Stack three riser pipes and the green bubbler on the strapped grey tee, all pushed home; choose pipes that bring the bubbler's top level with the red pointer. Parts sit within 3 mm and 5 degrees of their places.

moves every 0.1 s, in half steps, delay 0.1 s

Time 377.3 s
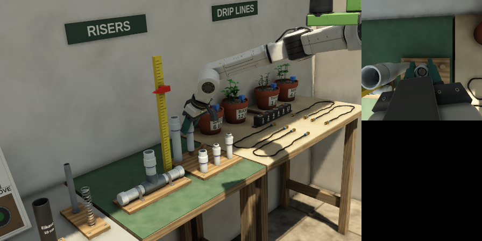C519 R495624580461587531562500579032e597544554

R508404471500522500500
R512414454500530500500e501444506
R517430441500534500500e494454501
R520450427500536500500e483456498
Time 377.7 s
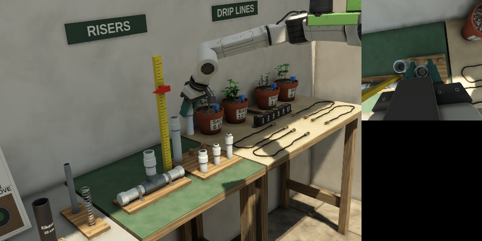C519 R498605573466586537574500567032e597532555

R520462421500538498500e470462493
R521478415500538498500
R520484413500538500500
R520492411500538500500
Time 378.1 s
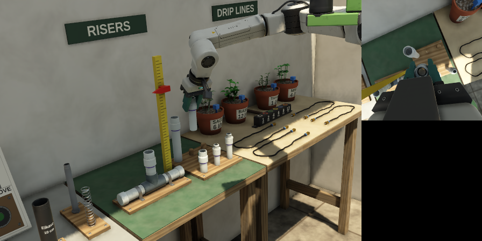C519 R502598556477586545590500544032e590526553

R516492410498536500500
R509492407498536499500
R501492409500538498500
R489490410500538500500
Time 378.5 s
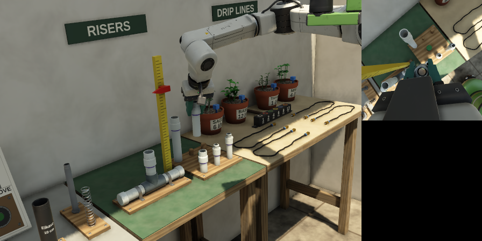C519 R505596537490587549598501519032e578525548

R477490413500536500500
R463492422500536500500
R446492430500536500500
R427492443500532500500
